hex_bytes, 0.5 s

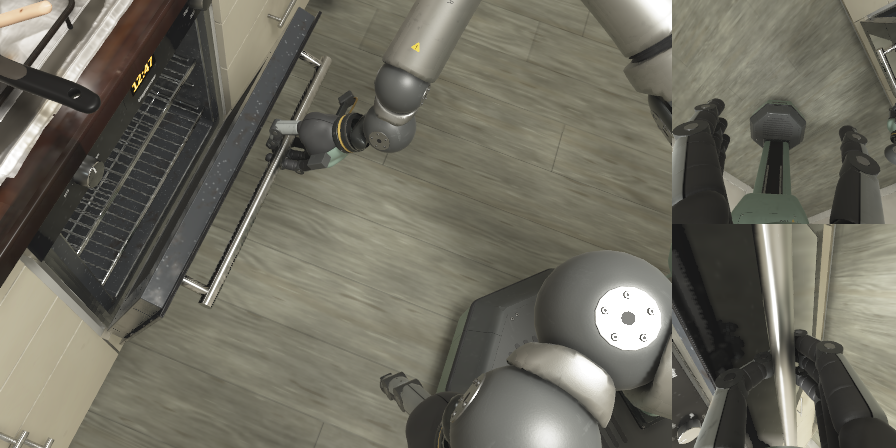R -20 932 554, -70 68 22, 63 74 -23, 0, tips 0 -8 143, 23 -2 143, 0 7 147, -23 0 144. L 130 580 32, 0 100 0, -40 0 91, 126, tips 0 76 145, 23 -74 147, 0 -74 147, -23 -74 147. Camera 1578, 8 91 41, 100 -8 0

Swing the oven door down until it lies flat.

7F68017FE7FC805809D3580071C81880090E8278008B88008009028217FE7F98008008007FE000800800800800800800800800800800800800
